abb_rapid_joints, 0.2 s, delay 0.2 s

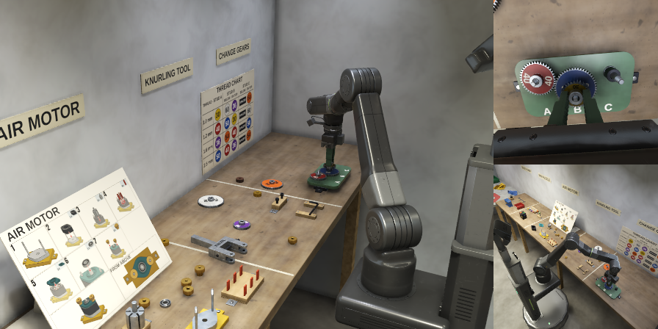R joints 49 46 61 0 73 -51, 410 -503 76, 0 0 -100, 4 -100 0, 21. Torso joints 392. Base. Camera -173 1366 836, 42 -83 -37, -89 -45 1
MoveAbsJ [48.9,46.4,60.8,-0.1,72.6,-51.1], vmax, fine, tool0;
g_MoveTo 21.3;
Set_torso [391.6];
Set_base [0.0,0.0,0.0];

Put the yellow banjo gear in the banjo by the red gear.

MoveAbsJ [48.9,46.8,61.1,-0.1,71.9,-51.1], vmax, fine, tool0;
g_MoveTo 36.3;
